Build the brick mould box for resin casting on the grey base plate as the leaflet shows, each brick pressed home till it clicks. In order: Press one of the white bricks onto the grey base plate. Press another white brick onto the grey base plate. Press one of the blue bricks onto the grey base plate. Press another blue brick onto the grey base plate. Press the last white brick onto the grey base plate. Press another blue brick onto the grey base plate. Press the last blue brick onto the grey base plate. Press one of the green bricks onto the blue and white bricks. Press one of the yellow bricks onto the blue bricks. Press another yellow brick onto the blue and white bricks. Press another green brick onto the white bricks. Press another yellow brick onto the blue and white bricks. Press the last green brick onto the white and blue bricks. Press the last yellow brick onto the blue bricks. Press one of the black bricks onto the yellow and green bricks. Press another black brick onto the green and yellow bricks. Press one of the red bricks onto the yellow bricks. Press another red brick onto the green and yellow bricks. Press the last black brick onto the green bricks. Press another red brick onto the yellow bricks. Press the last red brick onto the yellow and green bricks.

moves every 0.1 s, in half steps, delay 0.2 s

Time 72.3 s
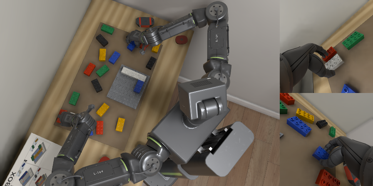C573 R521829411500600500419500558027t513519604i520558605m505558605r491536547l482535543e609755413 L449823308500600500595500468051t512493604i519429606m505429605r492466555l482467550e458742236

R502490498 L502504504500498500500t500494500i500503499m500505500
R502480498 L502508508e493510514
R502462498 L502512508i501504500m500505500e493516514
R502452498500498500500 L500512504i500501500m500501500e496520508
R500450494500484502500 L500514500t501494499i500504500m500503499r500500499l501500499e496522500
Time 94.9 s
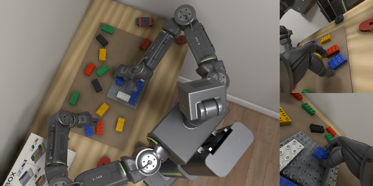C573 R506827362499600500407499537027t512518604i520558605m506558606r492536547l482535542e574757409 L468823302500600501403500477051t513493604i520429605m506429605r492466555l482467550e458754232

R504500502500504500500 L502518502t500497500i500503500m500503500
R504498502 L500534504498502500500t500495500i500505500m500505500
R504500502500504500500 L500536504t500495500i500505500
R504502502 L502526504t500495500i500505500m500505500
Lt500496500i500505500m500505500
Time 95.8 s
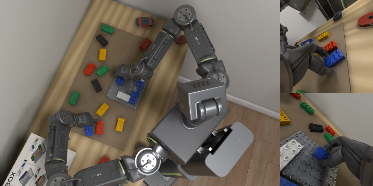C573 R507827363499600500408499539027t512518604i520558605m506558606r492536547l482535542e574757409 L468829303500600500402500478035t513485604i520438605m505438605r492466555l482467550e456756234

Lt499500500i500502500m500505500
Lt500496499m500501499
Lt501490498i499504499m500503498r500500499l501500499
Lt501483496i499506498m499505497r500500497l501500498
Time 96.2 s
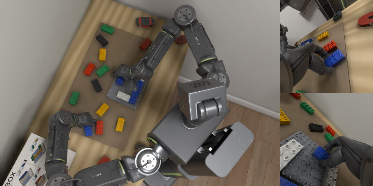C573 R507827363499600500408499539027t512518604i520558605m506558606r492536547l482535542e574757409 L468829303500600500402500478029t513484605i520441605m506442606r492466555l482467550e456756234

Lm499506498
Li500507498m500507498l501500498
Li500508498r500500498l500500498
Lr500500498
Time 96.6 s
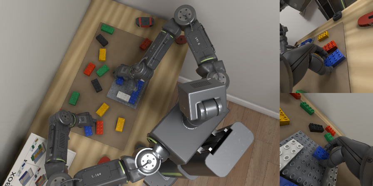C573 R507827363499600500408499539027t512518604i520558605m506558606r492536547l482535542e574757409 L468829303500600500402500478027t513481604i519442605m505442605r492466553l482467548e456756234

Rt502520495i499491498m499490497l500500501 Lr500500498l500500498
R504508500t504533487i498485495m499483493e494498498
R504512500t506543478i498479492m498478489 Lt502485497r500500498l500499498
R504518500m498477489
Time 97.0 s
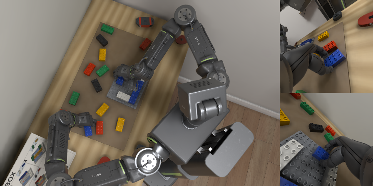C573 R507827363499600500408499539027t512518604i520558605m506557606r492536547l482535543e574757409 L468829303500600500402500478027t513481604i520442605m506442605r492466551l482467546e456756234

R504522502t506543477i497478491
R504524502 Lr500499498l500499499
R502524500m495477489l501500499
hold
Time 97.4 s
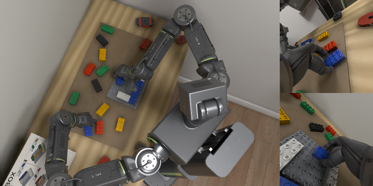C573 R507828363499600500408499539025t513519604i522557605m509557605r492536547l481535543e574757409 L468829303500600500402500478027t513481604i520442605m506442605r492466549l482466544e456756235

hold
hold
R502508498t502525492i498489497m496488496
R502500498t501500500i500500501m500499500
Rt500499500i500501500m501501500
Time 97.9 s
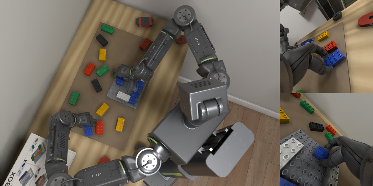C573 R507829363499600500408499540025t513519604i521556604m510556605r492536547l482535542e574758409 L468829303500600500402500478027t513481604i520442605m506442605r492465547l482465543e456756235

R502498500t500499500i500501500m502501500
R502492498t500499500i500502500m501502500
R502482498t500499500i500503500m501503500
R502462498t500493500i500509500m500509500r500500501l500498502
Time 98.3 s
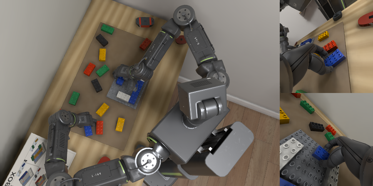C573 R506829363499600500408500539029t513516604i521558605m510558605r492536547l482535542e574758409 L468829303500600500402500478027t513481604i520442605m506442605r492465547l482465543e456756235

R502446502500502500500t500490500i500513500m498512500r500498505l500498504
R497450520500514500500t500493500i499510500l500499503e506464500
R490466544500528500500i499505500m497505500r500499503l500499505e506474500 L502498500
R485482563500540500500m497502500r500500502e500468498 L502490500
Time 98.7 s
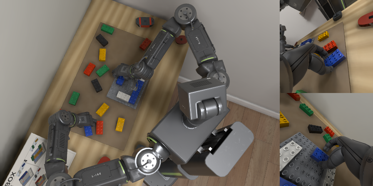C573 R506824363499600500408500540043t513510604i521566605m510566605r492535549l482534544e575755409 L468829303500600500402500478027t513481604i520442605m506442605r492465547l482465543e456756234

R482492575500548500500r500500502e492468494 L502480500
R482496581500550500500m498500500e488460491 L502464500
R480498583502552500500r500500502l500500501e482468489 L506450504500502500500
R480498583502550500500e482474489 L521442527500514500500
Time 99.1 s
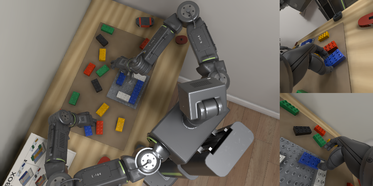C573 R504819371500600500417500557052t513507604i520571605m506571605r492534553l482533549e575749409 L468828303500600500402500478027t513481604i520442605m506442605r492465547l482465543e457756234

R480498583502550500500r500500502e479474487 L541442556500528500500
R480498583500550500500e477482487 L562458587500538500500
R482500583500552500500e473480485 L575476606500544500500
R482500583502552500500e469482483 L583492616500546500500
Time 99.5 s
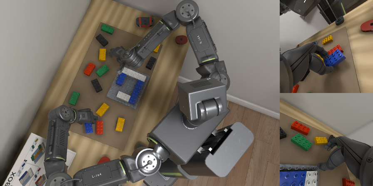C573 R500819385500600500438500578052t513507604i520571605m505571605r492534555l482533550e573744407 L470819307500600500401500484027t513481604i520442605m506442605r492465547l482465543e456753237

R482498581502550502500e471490485 L587496618502548498500
R480496581502550502500e469496485 L587498618502546498500t503485496m499507498r500499499
R480498581502550500500e463496480 L587500618502546498500e530504666
R480498581502550500500e459502478 L581508610502544500500e543498658
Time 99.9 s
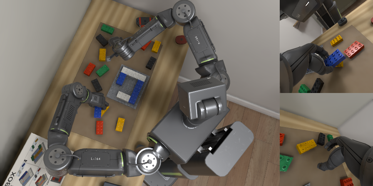C573 R497819399500600500463500593052t513507604i520571605m505571605r492534556l482533550e568741404 L483817325500600499401500510027t513481604i520442605m506442605r492465547l482465543e453750261

R480498581502550500500e459514480 L572514597502538500500e551498641
R480498579502552500500e461526482 L555516573502526500500e545504602
R482500579502552500500e453526476 L538518550e533512568
R480502579502550500500e447530470 L521528527t500485496i498508498
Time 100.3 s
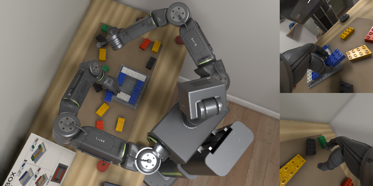C573 R493819413500600500492500600052t513507604i520571605m505571605r492534556l482533550e562741401 L496818344500600499407500536027t515481604i520442605m505442605r492464547l482465543e459750288

R478508577502548500500e444540463 L510536510
R481516563502544500500 L508538504
R488522547502536502500 L510532502
R495520526502524502500 L514524503
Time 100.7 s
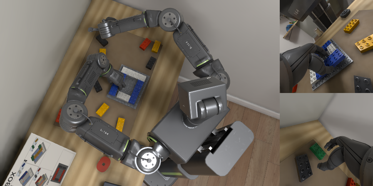C573 R489820427500600500522500598052t513507604i520571605m505571605r492534556l482533550e554746397 L501822351500600500409501541027t514481604i519442605m505442605r492464547l482465543e463752297

L514516503
hold
hold
hold
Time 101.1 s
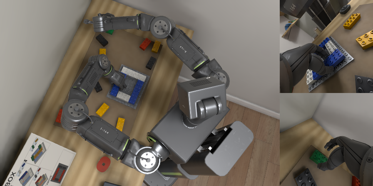C573 R487823434500600500538500593052t513507604i520571605m505571605r492534556l482533550e549753393 L502827352500600500409500541027t514481604i519442605m505442605r492464547l482465543e464755299

L502502500
Lt499485497i500507499
hold
hold
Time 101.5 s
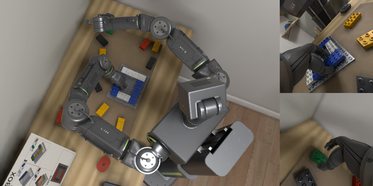C573 R487823434500600501538500592052t513507604i520571605m505571605r492534556l482533550e548753393 L503827352500600500409500541027t514482604i519442605m505443605r492464547l482465543e464755299

R504516496t500505500i500494500m500495500 L502500496500506500500
R506532492498502498500 L500498496500510500500
R506536490t500505500m500495500 L502500496500510500500
R504526492500502500500t500505500i500495500m500495500 L504502496
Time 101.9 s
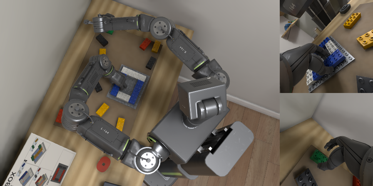C573 R487825433500600501538500593047t513509604i520568605m505569605r492534556l482533550e548754393 L503827352500600500409500542027t513482604i520442605m505443605r492464547l482465543e464755299

R502512496i500495500m500495500 L504504498
Rt500504500m500495500 L504506498
Rt500504500i500496500m500495500
Rt500504500i500496500m500495500
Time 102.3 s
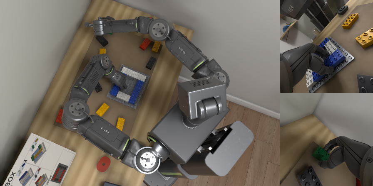C573 R488829432500600500539500592035t513514604i520562605m505563605r492534556l482533550e548757392 L503827352500600500411500545027t513482604i520443605m505443605r492464547l482465543e464755299

Rt500504500i500496500m500495500
Rt499500500i500495500m501500500
Rt500505499i499499500m500498499r500500499
Rt500511498i499497499m500495498r500500498l501500498
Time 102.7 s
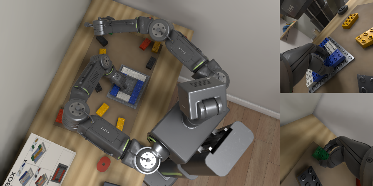C573 R488829433500600500539500592029t513517605i520559605m505558606r492534556l482533550e548757392 L503827352500600500411500545027t513482604i520443605m505443605r492464547l482465543e464755300

Rt501517496i499495498m499493497r500500497
Rt501515497
Rt501515497i499492499m500492498r500500498l501500498
Rr500500498
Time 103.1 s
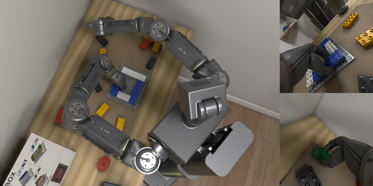C573 R488829433500600500539500592027t513518604i520558605m505558605r492534553l482533548e548757392 L503827352500600500411500545027t513482604i520443605m505443605r492464547l482465543e464755300

R502498498r500500498l500500498 L502502498
Ri499492498r500500498l500500498 L500498496500496500500
L500498494
Rr500500498l500500498 L502500496500496500500
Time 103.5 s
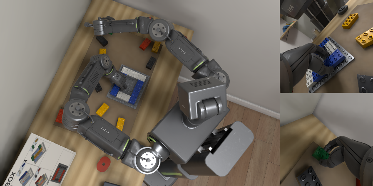C573 R488829433500600500539500592027t513518604i520558606m506558605r492534551l483533546e548757392 L503827352500600500411500545027t513482604i520443605m505443605r492464547l482465543e464755300

L504502496
L504504498
Rt502516496i499493498r499501498l500501499
Lt502484496
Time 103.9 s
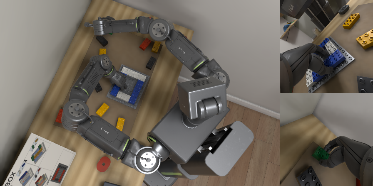C573 R488829433500600500539500592027t513518605i520558605m506558605r492534549l482533544e548757392 L503827351500600500410500543027t512482604i520443605m505443605r492464547l482465543e464755299

hold
hold
L502500498500496500500
L502500496500494500500
hold
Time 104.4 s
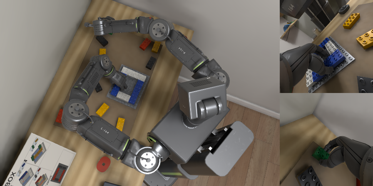C573 R488829432500600500539500592027t513518605i520558605m506558605r491535548l482534543e548757392 L503827352500600500410500543027t512482604i520443605m505443605r492464547l482465543e464755299

L502500496
L502502498
L502504498
hold
hold
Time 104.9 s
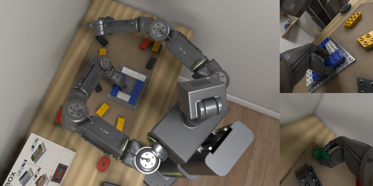C573 R488829433500600500539500592027t513518605i520558605m506558605r491535548l482534543e548757392 L503827352500600500409500541027t512482604i520443605m505443605r492464547l482465543e463755298

L502508498t503480495i499509498m500508498
L502512498t505467487i498516495m499514495r500500501e504506506
L502516498t506457478i497522491m499520491e504508506
L502520496t506457477e504508506
L502522496t506456477i498523491m499521491r499499500
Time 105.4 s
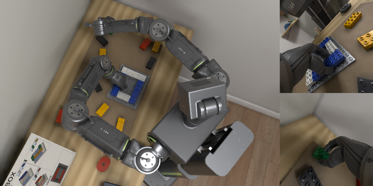C573 R488829432500600500539500592027t513518604i520558605m506558605r491535548l482534543e548757392 L503827352500600500409500541026t513482604i520443605m505443605r492464547l482465543e463756299

L502524498m499521490
hold
hold
Li494520492r500500499
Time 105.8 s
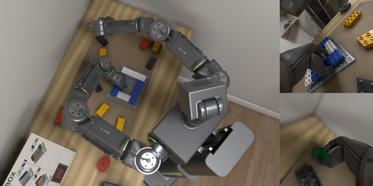C573 R488829432500600500539500592027t513518604i520558605m506558605r491535548l482534543e548757392 L503829351500600500409500541025t512482604i522444605m499445604r491464547l482465543e464756299

hold
hold
hold
L502506500t503475492i498511497m504511496
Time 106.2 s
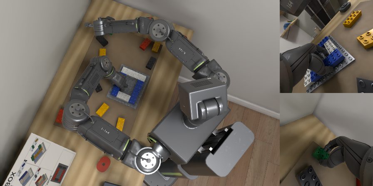C573 R488829432500600500539500592027t513518604i520558605m506558605r491535548l482534543e548757392 L503829351500600501409500541025t512482604i521444605m499445604r491464547l482465543e464756299

Rt500515496i500493498m499492497r500501499l500501500 L502498500t501500500i501500500m500501500
L502494502t500501500i501499500m499499500
L502490500t500501500i500499500m499499500
L502470500t500501500i500498500m499499500
L500454496t500502500i500498500m500498500r500500501
